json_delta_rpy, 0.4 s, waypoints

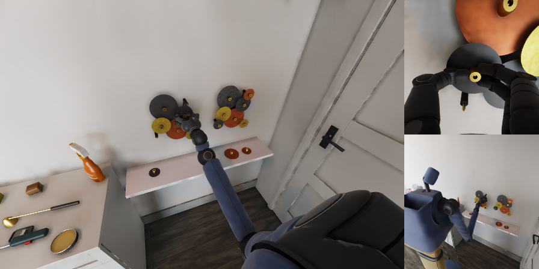R 910 -368 395, 99 -14 0, 14 99 1, 13, tips 0 -15 157, 15 21 159, -15 21 160. Base. Head -30 38. Camera 131 -49 885, 69 -39 -61, -50 -87 0

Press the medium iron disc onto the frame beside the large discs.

{"arm": {"position": {"x": -2.4, "y": -0.2, "z": -0.8}, "rotation": {"roll": 0.1, "pitch": 0.0, "yaw": 0.1}, "grip": 0.07, "thumb": {"thumb_x": 0.0, "thumb_y": -1.0, "thumb_z": -0.1}, "index": {"index_x": 0.0, "index_y": 0.0, "index_z": 1.1}, "middle": {"middle_x": 0.0, "middle_y": 1.0, "middle_z": 0.1}}, "base": {"forward": 0.1, "left": 0.0, "turn_left": 0.0}}
